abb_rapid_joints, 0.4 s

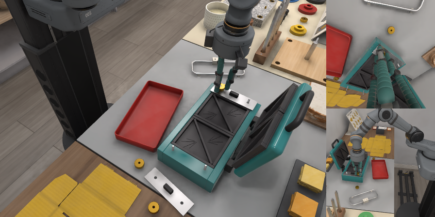R joints 25 -44 49 92 -12 46 -164, 593 68 89, 0 0 -100, 15 99 0, 25. Torso joints 803. Base. Camera 748 -508 647, -35 54 -77, 84 55 1
MoveAbsJ [25.4,-44.4,48.8,91.8,-11.6,45.8,-164.4], vmax, fine, tool0;
g_MoveTo 25.1;
Set_torso [802.8];
Set_base [0.0,0.0,0.0];

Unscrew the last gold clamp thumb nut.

MoveAbsJ [25.5,-44.4,48.8,92.0,-11.6,45.7,-164.1], vmax, fine, tool0;
g_MoveTo 40.1;
